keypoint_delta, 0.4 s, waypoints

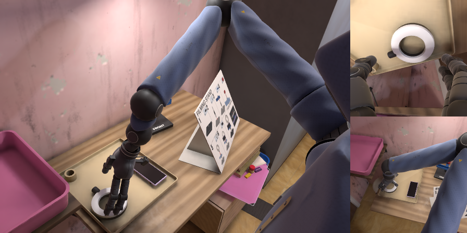R -167 760 619, -38 92 -4, 31 9 -95, 145, tips 0 -85 177, 15 83 178, -15 84 178. Base. Camera 851, 4 58 81, 100 -8 0

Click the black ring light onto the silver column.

R492534511507515489518492482t500500500i500500500m500500500 B500500500
